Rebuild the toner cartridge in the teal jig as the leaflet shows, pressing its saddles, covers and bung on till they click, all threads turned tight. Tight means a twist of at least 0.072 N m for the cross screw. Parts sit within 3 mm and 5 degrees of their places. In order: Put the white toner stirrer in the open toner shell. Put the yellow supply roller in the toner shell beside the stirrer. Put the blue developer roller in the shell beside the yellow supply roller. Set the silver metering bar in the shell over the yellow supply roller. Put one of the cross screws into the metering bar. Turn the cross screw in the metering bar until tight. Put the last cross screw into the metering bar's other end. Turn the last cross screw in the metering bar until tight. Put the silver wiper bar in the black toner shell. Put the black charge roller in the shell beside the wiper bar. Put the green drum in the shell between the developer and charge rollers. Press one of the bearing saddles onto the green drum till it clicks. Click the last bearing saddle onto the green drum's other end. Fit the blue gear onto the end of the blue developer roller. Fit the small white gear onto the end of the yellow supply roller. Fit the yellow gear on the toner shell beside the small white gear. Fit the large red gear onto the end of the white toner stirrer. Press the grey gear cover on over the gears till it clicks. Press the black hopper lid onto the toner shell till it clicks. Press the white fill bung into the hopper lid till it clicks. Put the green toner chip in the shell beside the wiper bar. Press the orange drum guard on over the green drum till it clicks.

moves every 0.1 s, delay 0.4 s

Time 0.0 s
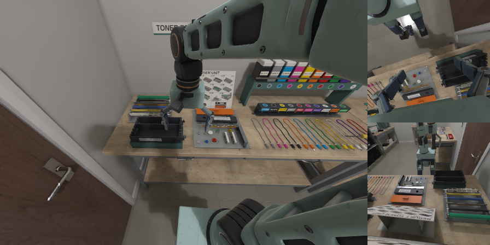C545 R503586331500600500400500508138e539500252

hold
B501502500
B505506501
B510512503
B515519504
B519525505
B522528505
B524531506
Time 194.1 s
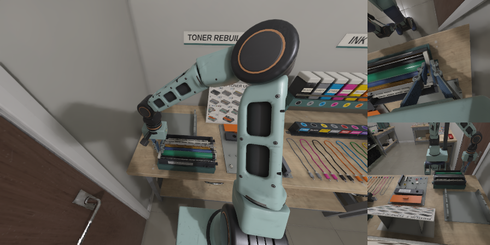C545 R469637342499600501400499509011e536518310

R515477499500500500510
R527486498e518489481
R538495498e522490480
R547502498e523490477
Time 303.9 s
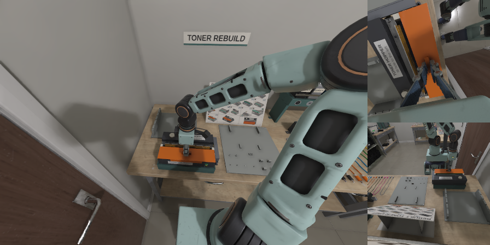C544 R503633337499600501492500400011e563514296

hold
hold
hold
R500499500499500500511
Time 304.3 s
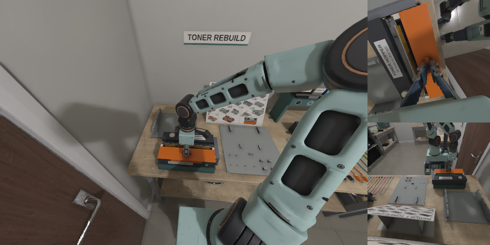C545 R503633336499600500492500400011e563513294

R500497500
R500487500
R500476500500500499540
R501464499500500500540
R500455500500500500540e508493476
R500452500499500500540
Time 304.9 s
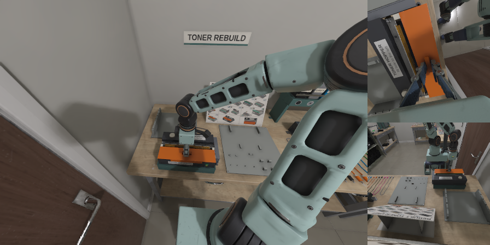C545 R504632336499600500492500400022e563513294

R500453501499500500537
R500462501
R500474500
R500486500
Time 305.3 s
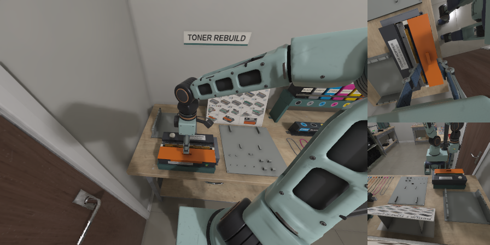C545 R503615336499600501492501400060e565510285

hold
hold
hold
hold
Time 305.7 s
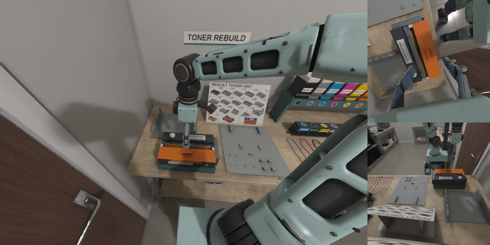C545 R503601336499600500492500400090e568509279

hold
hold
hold
hold
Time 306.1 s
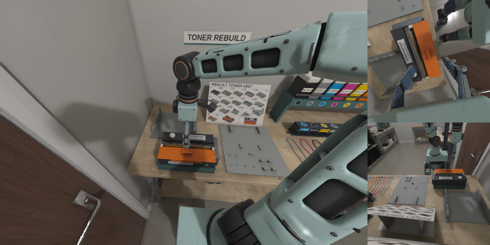C545 R504600336499600500492500400090e568509279

hold
hold
hold
hold
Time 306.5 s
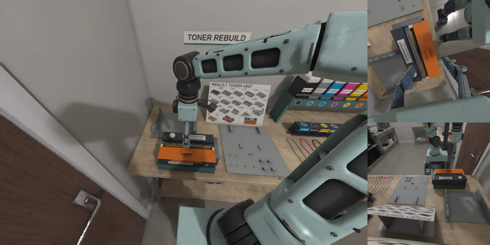C545 R504600336499600500492500400090e568509279

done
